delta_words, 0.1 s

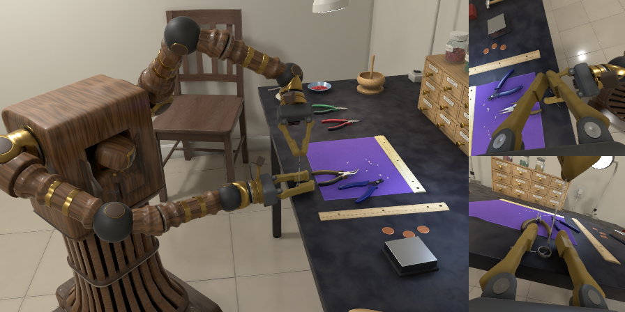R 148 666 996, 98 -8 15, 15 0 -99, 33. L 131 571 993, 5 68 -73, -100 0 -7, 0. Camera 1434, -3 50 86, 100 6 0

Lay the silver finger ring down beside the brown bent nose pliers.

R left 24 up 6 near 4 tipaway 0 L down 1 near 1
